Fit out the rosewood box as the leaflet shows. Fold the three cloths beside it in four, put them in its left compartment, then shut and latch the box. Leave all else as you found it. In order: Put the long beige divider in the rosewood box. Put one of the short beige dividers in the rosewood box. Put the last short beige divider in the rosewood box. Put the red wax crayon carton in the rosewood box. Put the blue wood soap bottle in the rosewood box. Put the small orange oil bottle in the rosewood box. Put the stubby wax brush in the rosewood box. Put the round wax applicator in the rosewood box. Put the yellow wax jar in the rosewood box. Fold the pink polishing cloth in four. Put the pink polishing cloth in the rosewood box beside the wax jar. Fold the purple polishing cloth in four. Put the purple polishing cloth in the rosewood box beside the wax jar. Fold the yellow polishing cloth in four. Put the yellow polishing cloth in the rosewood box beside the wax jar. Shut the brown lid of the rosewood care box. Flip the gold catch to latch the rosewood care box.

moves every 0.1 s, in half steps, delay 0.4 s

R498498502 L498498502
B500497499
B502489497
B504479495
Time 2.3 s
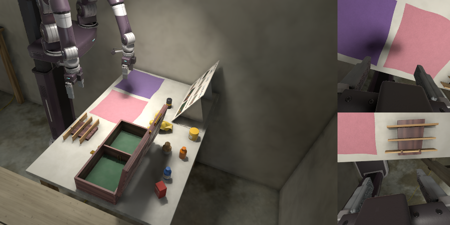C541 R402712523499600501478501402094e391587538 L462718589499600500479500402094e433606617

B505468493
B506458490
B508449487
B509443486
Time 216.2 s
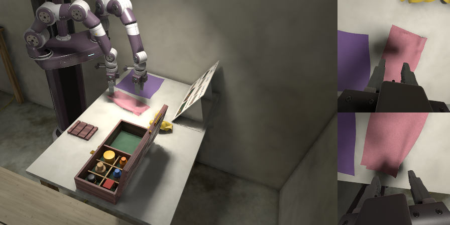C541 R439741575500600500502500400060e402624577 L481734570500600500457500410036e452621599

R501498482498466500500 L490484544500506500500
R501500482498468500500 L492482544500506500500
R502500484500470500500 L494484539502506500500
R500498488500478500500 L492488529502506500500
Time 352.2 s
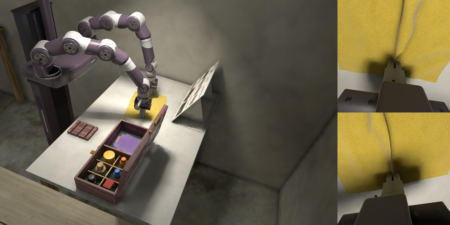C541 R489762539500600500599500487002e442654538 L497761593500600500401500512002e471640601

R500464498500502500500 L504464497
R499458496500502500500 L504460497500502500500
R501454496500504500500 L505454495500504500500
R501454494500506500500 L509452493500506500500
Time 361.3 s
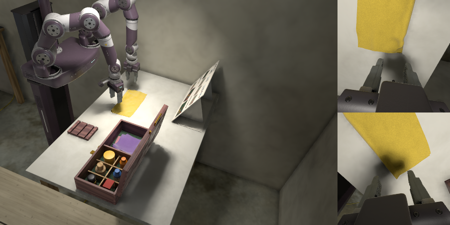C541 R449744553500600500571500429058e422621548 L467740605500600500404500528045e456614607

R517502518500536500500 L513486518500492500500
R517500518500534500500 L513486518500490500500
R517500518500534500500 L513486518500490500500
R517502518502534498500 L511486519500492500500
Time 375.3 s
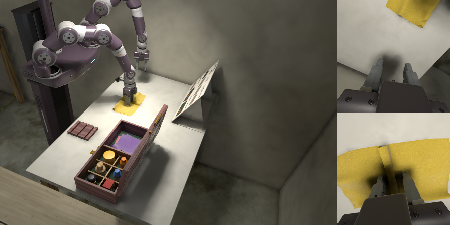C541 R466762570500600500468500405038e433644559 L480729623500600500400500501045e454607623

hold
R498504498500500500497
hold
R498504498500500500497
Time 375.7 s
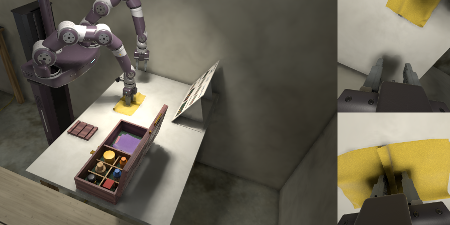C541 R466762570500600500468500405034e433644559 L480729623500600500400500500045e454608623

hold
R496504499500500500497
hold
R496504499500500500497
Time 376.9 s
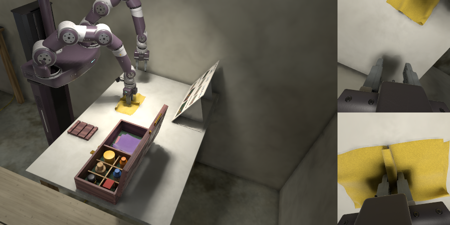C541 R466762570500600500468500405018e433644559 L480729623500600500400500500045e453607623

hold
hold
hold
hold
hold
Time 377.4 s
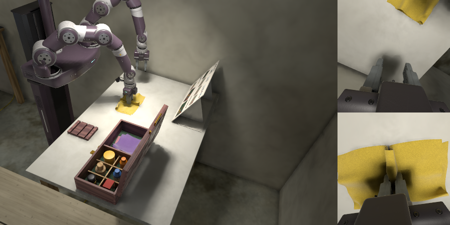C541 R466762570500600500469500405012e433644559 L480729623500600500400500500045e453607623

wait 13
R498504498500500500495
hold
hold
hold
R496504499500500500496
hold
hold
R496502499
R496498499
R496492499
R498486498
R498482498
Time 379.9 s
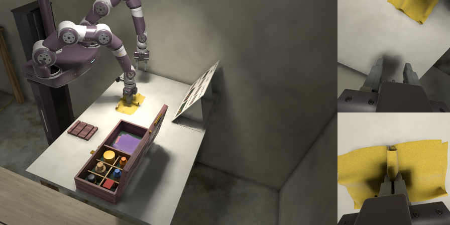C541 R466762570500600500469500405009e433644559 L480729623500600500400500500045e454608623

R498480498
R498482498
R498482500
R498482500
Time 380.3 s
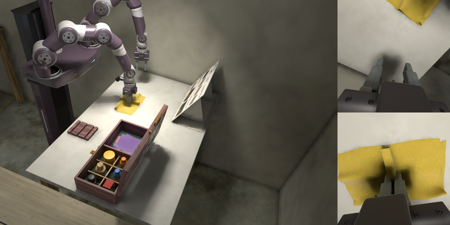C541 R466760570500600500469500405009e433643559 L480729623499600500400499500045e453607623

R498484500
R498486498
R498490498
R498494498
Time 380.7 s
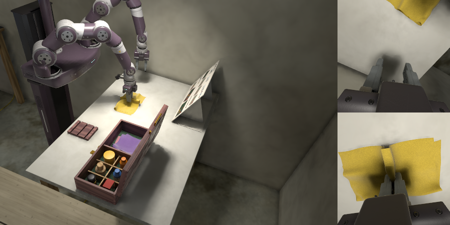C541 R466757570500600500469500405009e432640558 L480729623499600500400499500045e453607623

hold
hold
hold
R498502498
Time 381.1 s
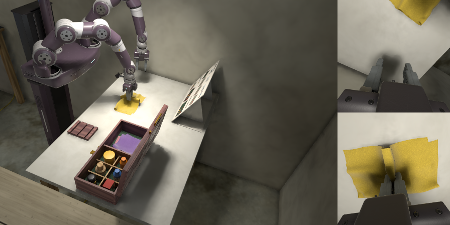C541 R466755570500600500469500405009e431638558 L480729623500600500400500500045e453607623

R498504498
R498508500
R498512500
R498514498
R498514498
R498514498
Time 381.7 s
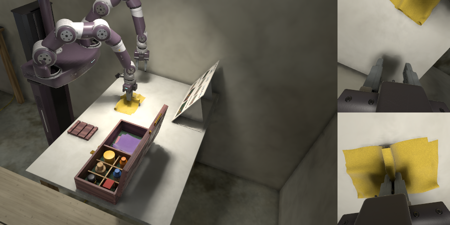C541 R466755570500600500469499405009e431638558 L480729623500600500400500500045e453607623

R498514500
R498514500
R498512500
R498510498
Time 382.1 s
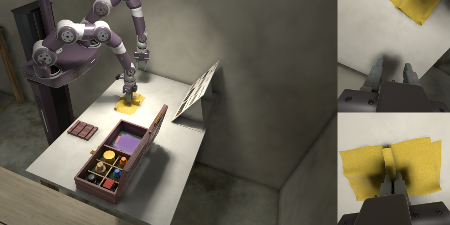C541 R466758570500600499469499405009e432641558 L480729623500600500400500500045e453607623

R498506498
R498504498
hold
hold
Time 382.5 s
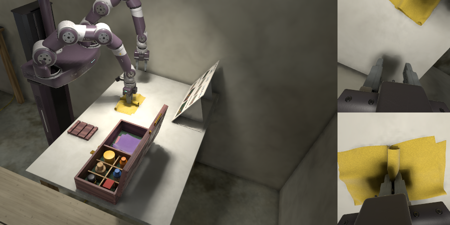C541 R466761570500600500469499405009e433643559 L480729623500600500400500500045e453607623

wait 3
R498502498
hold
R498504498
hold
hold
R498504498500500500540
R498504498500500500540
R498504498500500500540
R496504499500500500527
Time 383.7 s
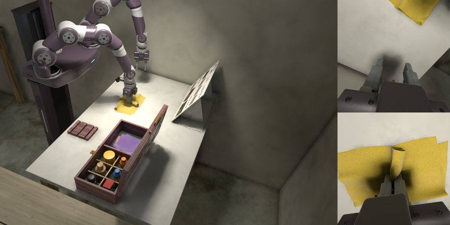C541 R466762570500600500469500405009e433644559 L480729623500600500400500500045e454607623

hold
hold
hold
hold
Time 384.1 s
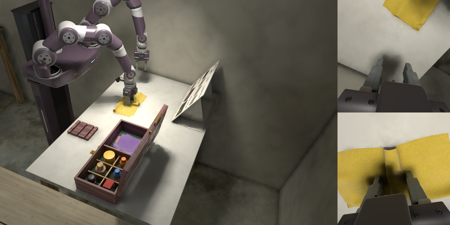C541 R467762570500600500469500405066e433644559 L480729623500600500400500500045e454608623

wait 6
R495502497
R496498499
R496494499
R496490499
R498488500
R498490502
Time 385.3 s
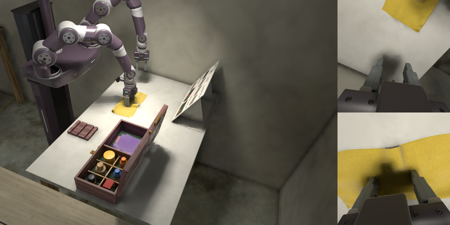C541 R466762570500600500469500405072e433644559 L480729623500600500400500500045e453607623

R501492504
hold
R500498502
hold
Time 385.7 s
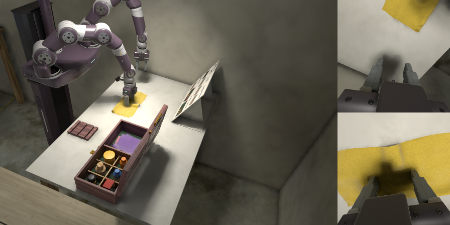C541 R466760570500600500469500405072e433643559 L480729623500600500400500501045e453607623

hold
hold
R498498498500500500492
R498498500
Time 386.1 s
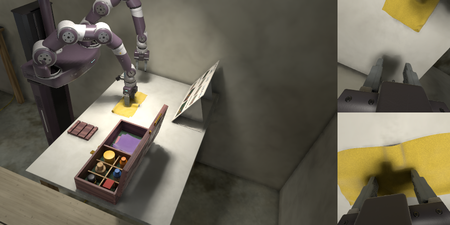C541 R467760571500600500469500405072e433642559 L480729623500600500400500500045e453607623

R498498500500500500492
hold
hold
hold
hold
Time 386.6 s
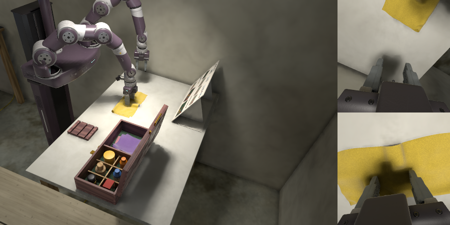C541 R467760571500600500469500405064e433643559 L480729623500600500400500500045e453607623

R498500502
hold
R498500502
R500502502
R498506500
R498508498
R498508498
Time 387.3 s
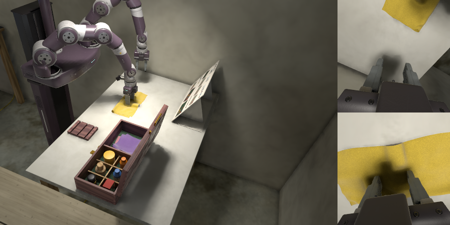C541 R467760571500600500469499405056e433643560 L480729623500600500400500500045e453607623

R498506500
R498504500
R498504498
hold
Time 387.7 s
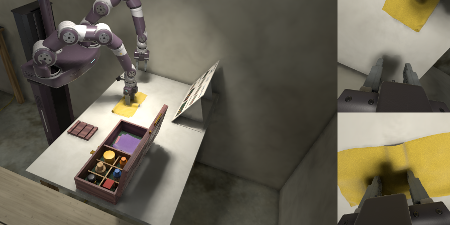C541 R467761572500600500469499405056e433644560 L480729623500600500400500500045e453607623

hold
R498504498500500500497
hold
R496504499500500500497
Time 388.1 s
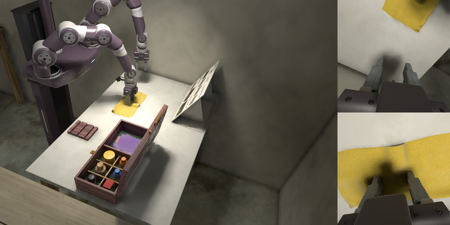C541 R467762572500600500469500405056e433645560 L480729623500600500400500501045e454607623

hold
R496504499500502500497
hold
R496504499500500500497
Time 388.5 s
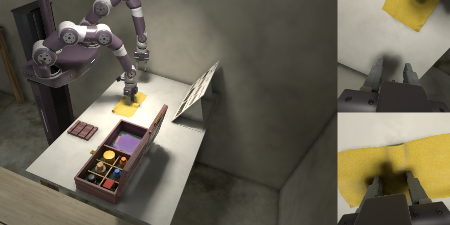C541 R467762572500600500469500405050e433645560 L480729623500600500400500500045e454608623

hold
R496504499500500500497
hold
R498504498500500500497
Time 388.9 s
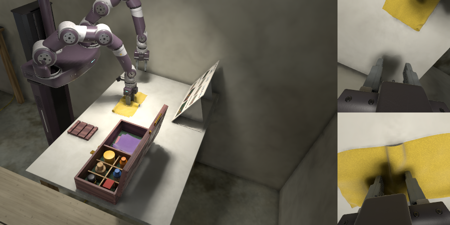C541 R467762572500600500468500405044e433645560 L480729623500600500400500500045e454608623

hold
R496504499500500500497
hold
R496504499500500500497
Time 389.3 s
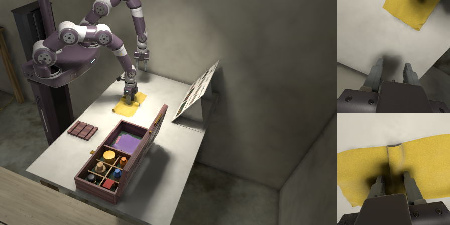C541 R467762572500600500468500405039e433645560 L480729623500600500400500500045e454608623

hold
R496504499500500500497
hold
R496504499500500500497
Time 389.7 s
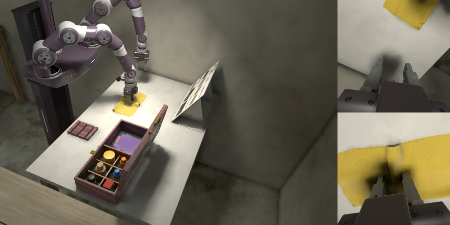C541 R467762572500600500468500405033e433645560 L480729623500600500400500500045e454608623

hold
R496504499500500500497
hold
R496504499500500500497
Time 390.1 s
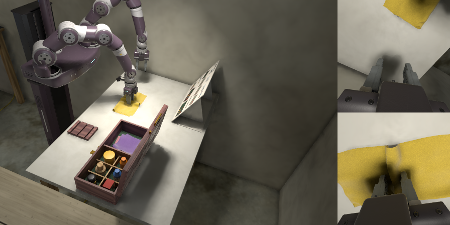C541 R467762572500600500468500405028e433645560 L480729623500600500400500500045e453607623

hold
R496504499500500500497
hold
R498504498500500500497
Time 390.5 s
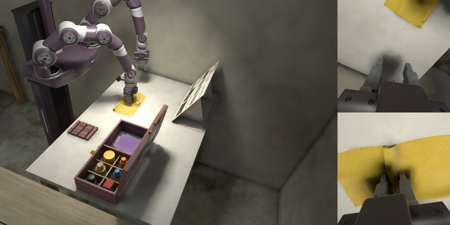C541 R467762572500600500468500405022e433645560 L480729623500600500400500500045e453607623

hold
R495504497500500500497
hold
R496504499500500500497
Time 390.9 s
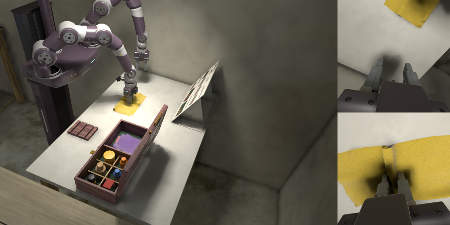C541 R467762572500600500468500405017e433645560 L480729623500600500400500500045e453607623

hold
R496504499500500500497
hold
R498504498500500500497
